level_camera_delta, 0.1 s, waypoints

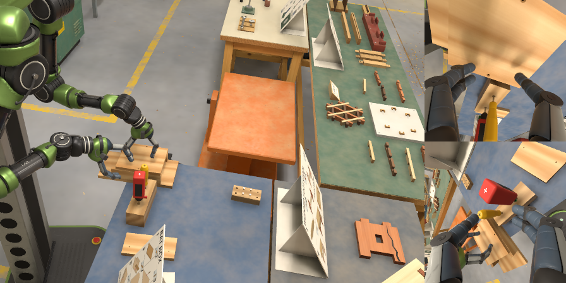R -222 1089 1133, 68 73 5, -57 58 -58, 57, tips 0 -38 146, 12 37 146, -12 37 147. L -180 1201 1326, 0 99 -16, 98 3 17, 68, tips 0 43 146, 12 -42 146, -12 -42 147. Base. Camera 2108, 6 64 77, 100 -9 0

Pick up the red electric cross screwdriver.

R500497480470480477501t500501500i500500500m500500500 L500500501500501500499t500500500i500500500m500500500 B500500500
